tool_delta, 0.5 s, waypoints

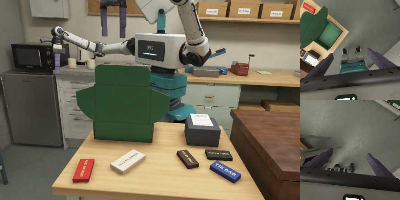R -567 282 1268, 2 95 -32, -40 30 86, 128. L -164 28 971, 0 100 0, -69 0 72, 128. Base. Camera 417, 1 32 95, 100 -3 0

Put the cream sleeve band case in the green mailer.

R562400565486503479500 L500500500500500500500 B500500500
